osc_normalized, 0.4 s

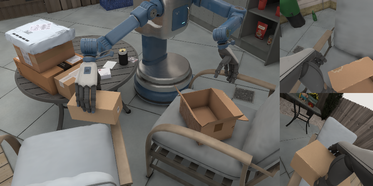R 515 -1026 756, 7 -5 -100, 72 -69 8, 136, tips 28 2 179, 32 169 168, 7 153 178, -17 149 172, -41 151 144. L 786 -244 650, 16 -55 -82, -38 -80 46, 122, tips 21 5 176, 30 -138 178, 6 -138 178, -18 -139 173, -39 -138 151. Camera 1398 -1426 1538, -61 48 -63, 65 76 -4

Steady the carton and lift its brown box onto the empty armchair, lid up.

[-0.253, -0.433, -0.194, 0.003, 0.014, -0.438, -0.79, 0.000, 0.000, 0.000, 0.000, 0.000, 0.000, 0.000, 0.000, 0.000, 0.000, 0.000, 0.000, 0.000, 0.000, 0.000, 0.000, 0.003, 0.001, 0.000, 0.000, 0.000, -0.79, 0.000, 0.000, 0.000, 0.000, 0.000, 0.000, 0.000, 0.000, 0.000, 0.000, 0.000, 0.000, 0.000, 0.000, 0.000]
